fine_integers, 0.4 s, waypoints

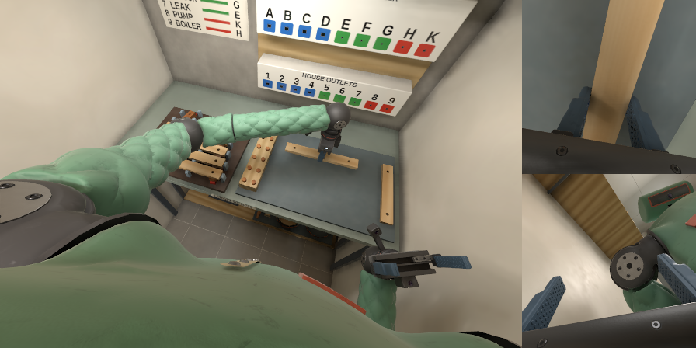R 270 -247 1219, -19 5 98, -39 91 -12, 110. L 695 -54 937, 0 0 -100, 100 0 0, 41. Base. Camera 124 20 1630, 50 17 -85, 31 -95 0
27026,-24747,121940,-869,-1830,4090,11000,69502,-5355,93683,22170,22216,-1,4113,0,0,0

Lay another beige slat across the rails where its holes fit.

26995,-24539,121985,-874,-1830,4091,11000,69839,6613,95739,22188,22244,-58,3128,-2,-9,-7
